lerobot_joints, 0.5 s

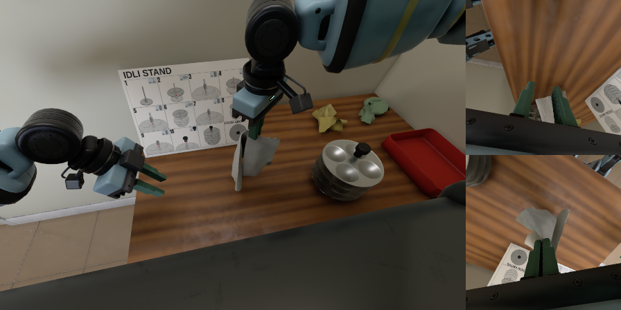R joints 134 33 -106 111 108 -80 34, 432 -121 257, 1 1 -100, -65 76 0, 2. L joints 91 52 -75 123 95 -69 -29, 389 119 170, -7 -50 -86, 99 -10 -2, 29. Torso joints 456. Base. Camera 156 -15 562, 58 -12 -80, -20 -98 0
{"right_j1.pos": 134.3, "right_j2.pos": 32.7, "right_j3.pos": -105.8, "right_j4.pos": 111.3, "right_j5.pos": 107.6, "right_j6.pos": -80.4, "right_j7.pos": 33.9, "right_grip.pos": 2, "left_j1.pos": 91.3, "left_j2.pos": 52.3, "left_j3.pos": -75.4, "left_j4.pos": 122.8, "left_j5.pos": 95.1, "left_j6.pos": -69.1, "left_j7.pos": -29.0, "left_grip.pos": 27, "t1.pos": 455.6, "forward.pos": 0.0, "left.pos": 0.0, "turn_left.pos": 0.0}

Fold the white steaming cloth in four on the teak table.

{"right_j1.pos": 137.1, "right_j2.pos": 32.9, "right_j3.pos": -108.1, "right_j4.pos": 111.4, "right_j5.pos": 110.0, "right_j6.pos": -79.4, "right_j7.pos": 48.2, "right_grip.pos": 0, "left_j1.pos": 90.8, "left_j2.pos": 52.1, "left_j3.pos": -75.8, "left_j4.pos": 121.9, "left_j5.pos": 98.7, "left_j6.pos": -67.9, "left_j7.pos": -37.5, "left_grip.pos": 27, "t1.pos": 455.4, "forward.pos": 0.0, "left.pos": 0.0, "turn_left.pos": 0.0}
